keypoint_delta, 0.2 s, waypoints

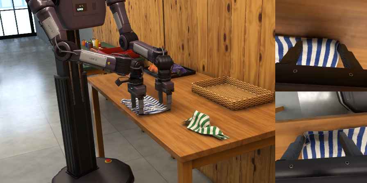R -36 559 1489, -1 100 3, -41 -3 91, 76. L 99 559 1537, -2 100 3, 40 3 -92, 76. Base. Camera 588, -2 30 95, 100 6 0

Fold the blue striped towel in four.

R502501495499498502504502491 L502501494500498501505502490 B500500500
